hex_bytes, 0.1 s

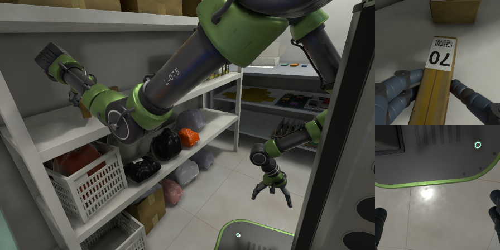R 335 668 624, 0 100 0, -91 0 40, 126, tips 0 -75 146, 12 74 147, -12 74 147. L -425 212 736, -41 74 53, 88 18 43, 28, tips 0 23 145, 12 -23 147, -12 -22 147. Base. Camera 1114, -2 41 91, 100 6 0

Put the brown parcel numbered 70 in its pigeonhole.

80080080080080080000080080080080080080080080080089592A82A79C81A873E40800800800800800800800800800800800800
